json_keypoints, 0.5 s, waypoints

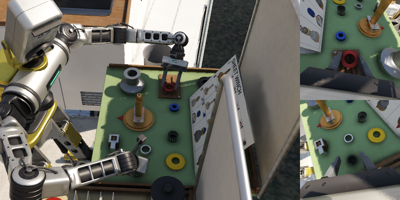R 453 -130 77, 3 59 -81, 100 -5 0, 59. L 481 307 41, -4 -71 -71, -100 5 0, 49. Base. Camera 637 -815 1184, -14 66 -74, 97 25 3
{"right": {"points": [448.6, -200.4, 173.9, 413.0, -127.5, 77.0, 492.2, -131.6, 77.3]}, "left": {"points": [485.1, 391.4, 125.6, 446.2, 308.3, 40.9, 515.4, 304.8, 40.9]}, "base": [0.0, 0.0, 0.000]}

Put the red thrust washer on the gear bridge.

{"right": {"points": [448.5, -200.2, 174.1, 412.9, -127.3, 77.2, 492.1, -131.4, 77.5]}, "left": {"points": [425.3, 262.4, 261.8, 390.8, 179.6, 176.7, 450.2, 176.2, 176.7]}, "base": [-0.2, 0.0, 0.000]}
